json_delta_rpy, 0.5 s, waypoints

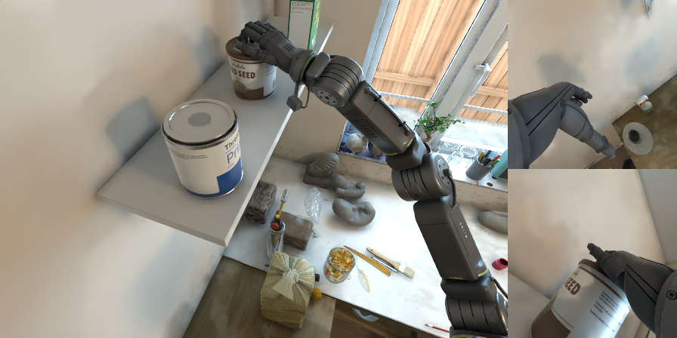R 667 -417 1766, 83 -28 -49, 49 -9 87, 0, tips 54 80 67, 19 69 89, 4 71 94, -11 67 89, -27 59 77. L 504 210 1588, 0 0 -100, -100 0 0, 81, tips 13 10 103, 18 -89 104, 3 -90 105, -11 -90 102, -24 -88 86. Camera 449 90 2019, 26 -62 -74, -93 -36 -3

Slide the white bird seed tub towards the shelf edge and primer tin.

{"right": {"position": {"x": -15.3, "y": 56.6, "z": -4.3}, "rotation": {"roll": 0.2, "pitch": 0.2, "yaw": 0.0}, "thumb": {"thumb_x": -0.6, "thumb_y": -0.4, "thumb_z": -0.1}, "index": {"index_x": 0.0, "index_y": -6.3, "index_z": -1.1}, "middle": {"middle_x": 0.0, "middle_y": -2.1, "middle_z": -1.0}, "ring": {"ring_x": 0.4, "ring_y": -3.0, "ring_z": -0.3}, "little": {"little_x": 1.1, "little_y": -2.8, "little_z": -0.6}}, "left": {"position": {"x": 0.6, "y": -0.6, "z": 0.0}}}
